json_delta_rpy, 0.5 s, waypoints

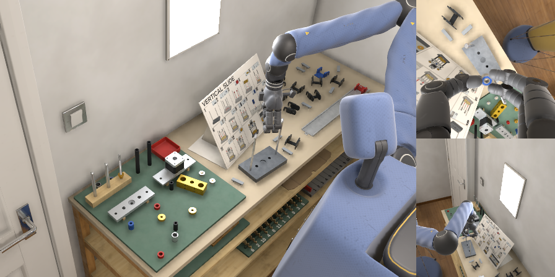R 559 -339 1055, -8 6 -100, -76 64 10, 10, tips 0 -18 158, 15 15 160, -15 15 160. Base. Camera -219 916 2334, 47 -56 -68, -73 -69 6

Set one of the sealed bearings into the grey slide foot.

{"arm": {"position": {"x": -2.3, "y": -0.9, "z": -125.1}, "rotation": {"roll": 0.1, "pitch": -0.2, "yaw": -0.1}, "grip": 0.00, "thumb": {"thumb_x": 0.0, "thumb_y": 13.3, "thumb_z": -7.5}, "index": {"index_x": 0.0, "index_y": -12.9, "index_z": -7.9}, "middle": {"middle_x": 0.0, "middle_y": -12.2, "middle_z": -6.5}}}
